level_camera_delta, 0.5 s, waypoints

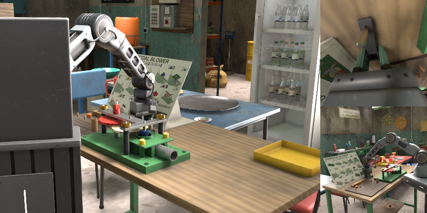R -63 461 1532, 0 100 0, -84 0 -54, 27. Base. Camera 474, 0 24 97, 100 -1 0

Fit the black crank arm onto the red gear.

R481421459499495500473 B500500500
